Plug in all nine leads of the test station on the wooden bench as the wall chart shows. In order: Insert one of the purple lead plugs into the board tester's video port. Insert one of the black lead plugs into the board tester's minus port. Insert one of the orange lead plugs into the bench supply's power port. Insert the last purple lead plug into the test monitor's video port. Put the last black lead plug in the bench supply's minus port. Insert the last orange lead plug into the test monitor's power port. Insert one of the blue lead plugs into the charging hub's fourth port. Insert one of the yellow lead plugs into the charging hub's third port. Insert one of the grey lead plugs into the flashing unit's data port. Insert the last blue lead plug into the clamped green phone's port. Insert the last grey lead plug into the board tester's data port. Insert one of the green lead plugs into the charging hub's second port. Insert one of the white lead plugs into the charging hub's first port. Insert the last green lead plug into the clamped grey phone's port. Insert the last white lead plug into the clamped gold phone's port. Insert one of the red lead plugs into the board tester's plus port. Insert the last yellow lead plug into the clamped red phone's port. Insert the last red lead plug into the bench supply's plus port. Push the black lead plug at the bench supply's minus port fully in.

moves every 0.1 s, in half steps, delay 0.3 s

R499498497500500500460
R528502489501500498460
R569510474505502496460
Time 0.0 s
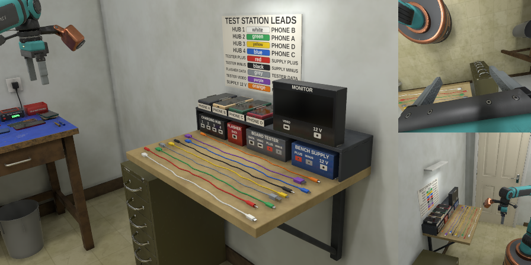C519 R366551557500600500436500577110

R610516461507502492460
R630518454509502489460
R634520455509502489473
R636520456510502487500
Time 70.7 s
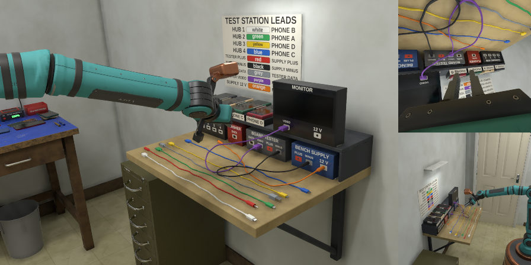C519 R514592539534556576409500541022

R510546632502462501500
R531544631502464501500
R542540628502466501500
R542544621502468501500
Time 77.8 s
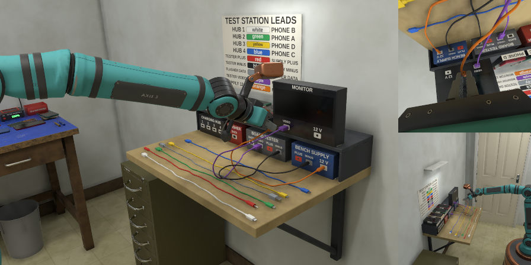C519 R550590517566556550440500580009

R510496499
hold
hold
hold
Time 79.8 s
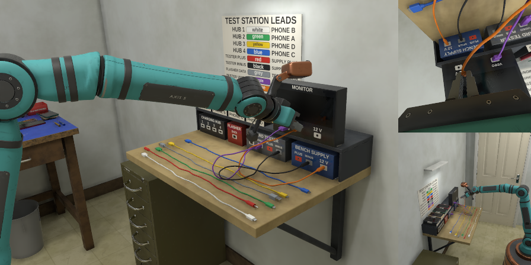C519 R566590514567556549441499581009

R546546497502498497500
R547542500
R535526504
R525512508
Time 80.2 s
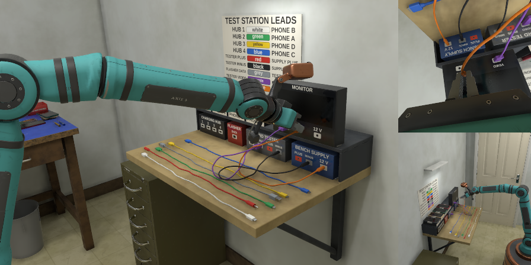C519 R568593514567556549441499581009

R514502511
R511498509
R509498508
R508496507
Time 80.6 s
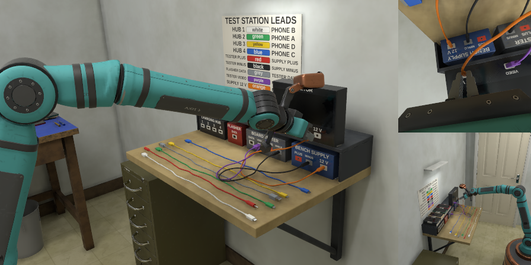C519 R575598514567555550440499580009

R507496509
R507496509
R508496510
R510496511
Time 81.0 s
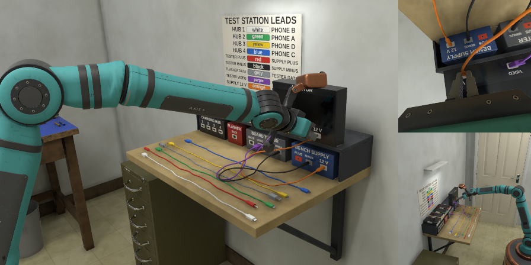C519 R577599516567555550440500580009

R512496512
R513496513
hold
hold
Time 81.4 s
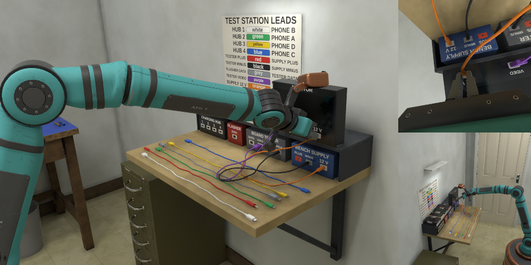C519 R578599517567555550440500580009

hold
R501496503
R496496500
R494496499
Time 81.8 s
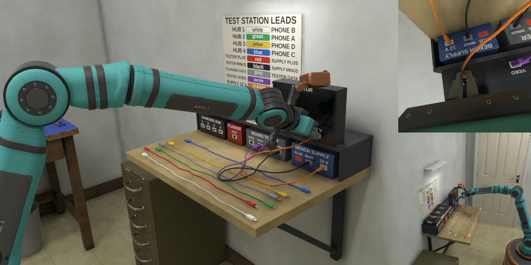C519 R580599518566556550440499580009

hold
hold
R496496500
R497496501500500500510
hold
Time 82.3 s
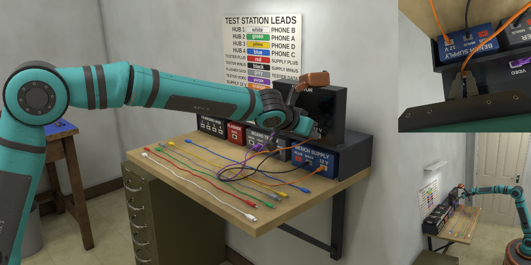C519 R580599518567555550440500580009

hold
hold
R495496497
R478484487
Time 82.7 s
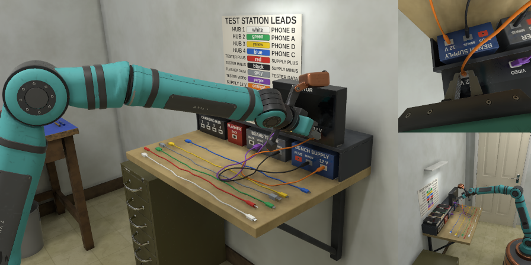C519 R579599518567555550440500580019

R459472471
R429462451
R405462436
R384470440496496502500
R371476455494490506503
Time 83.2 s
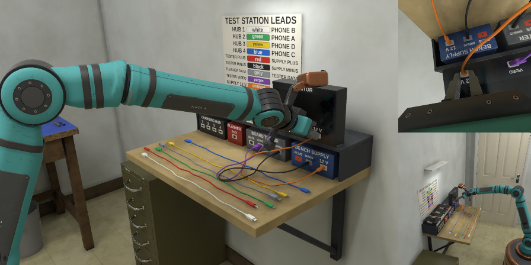C519 R577597516567555550440500580019

R364484486491480511500
R362492513490474513500
R364496544488466512500
R370498569489460510500
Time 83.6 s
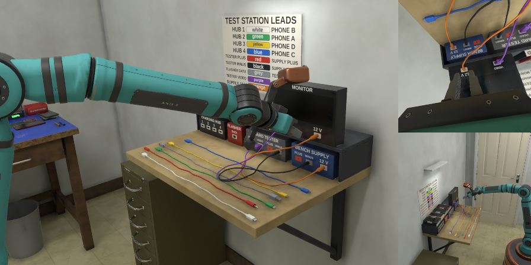C519 R560592507566555551439500579023

R383498591493456508500
R392498606497454505500
R403500615499454502500
R406500618500452500500
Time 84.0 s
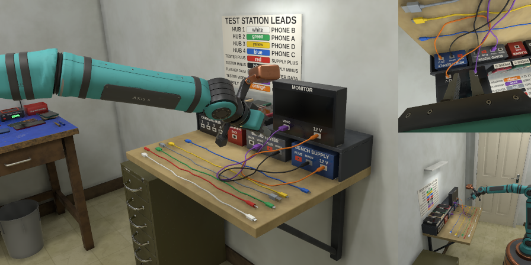C519 R538591511553562557427500568022

R407498619500452500500
R407498619502452501500
R409496620501454503500
R409498620502454501500
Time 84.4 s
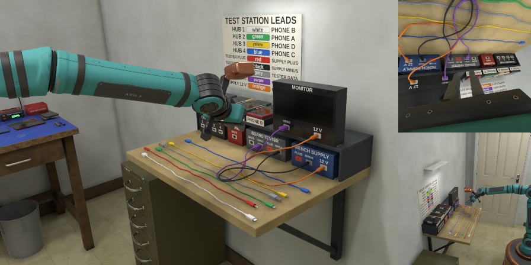C519 R523592526539564566413500550022

R409498620502454501500
R408498618502452501500
R410498619502452501500
R416498620502452501500
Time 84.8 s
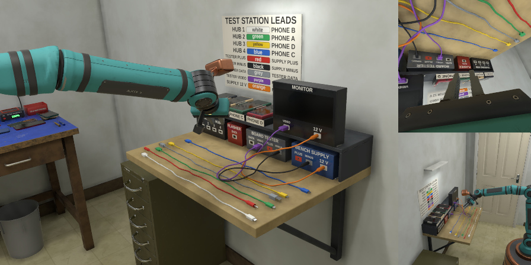C519 R507592548518565574403500523022

R431498627502452501500
R451500629502452501500
R472510625499452502500
R486524617501450503500
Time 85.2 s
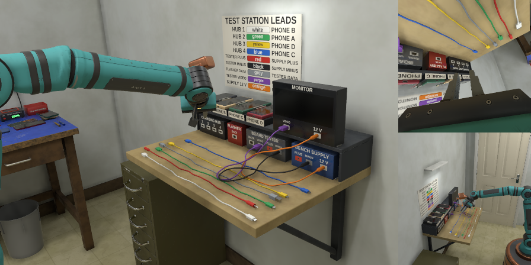C519 R493592568498564577400501497022

R490542602502450501500
R487556588502450501500
R483572576502456501500
R479584567502462501500
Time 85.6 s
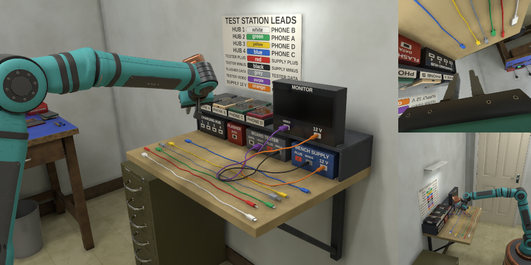C519 R486593588477565573405500470022

R480596553502474501500
R483594536
R489566519
R493534508500498500500
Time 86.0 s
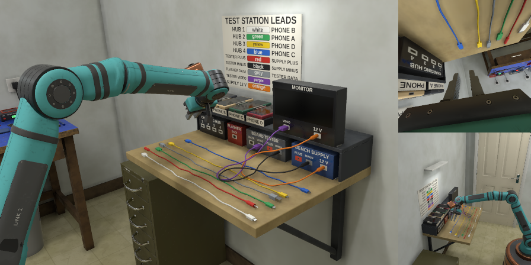C519 R485602601461565565414500448022

hold
hold
hold
hold
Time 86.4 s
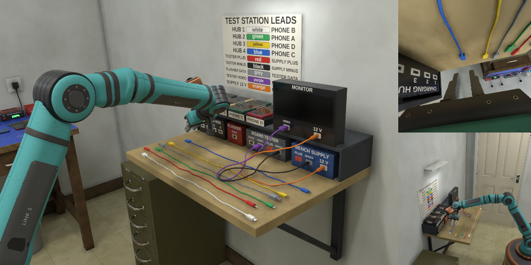C519 R482617607455564562419500441022

hold
R499498497
R502498497
hold
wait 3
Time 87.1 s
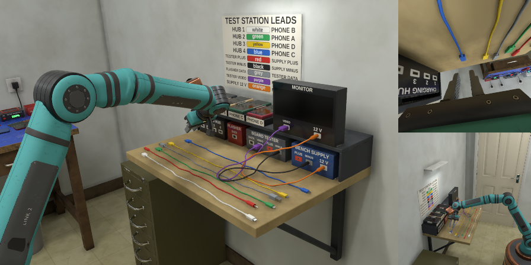C519 R482618607455564562419500441022

R491520507
R484542516
R481556519
R485552517
R490536508
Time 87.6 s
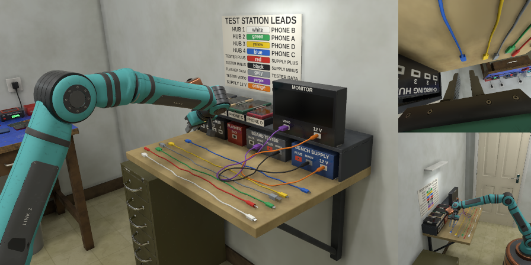C519 R482618607455564562419500441022

R495526504
R497514501
R498508499
hold
